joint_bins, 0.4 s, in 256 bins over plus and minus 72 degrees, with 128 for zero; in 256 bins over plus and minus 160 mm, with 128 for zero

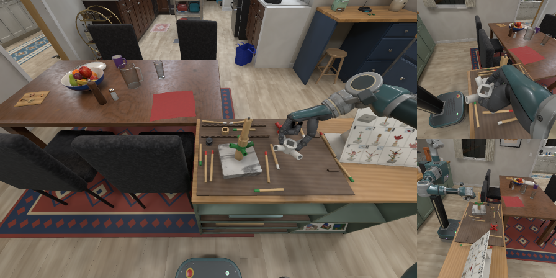R joints 100 72 -106 90 142 -78 -40, 440 -260 274, -49 27 -83, 49 87 0, 20, tips 15 22 124, 15 70 125, 7 45 63, -10 43 56, -22 42 51. Torso joints 752. Base. Head 0 50. Camera 130 -6 669, 64 0 -77, 0 -100 0

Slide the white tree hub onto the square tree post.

136 133 130 150 107 167 186 14 128 128 128 128 128 128 128 128 128 128 128 128 128 128 128 128 128 128 128 128 128
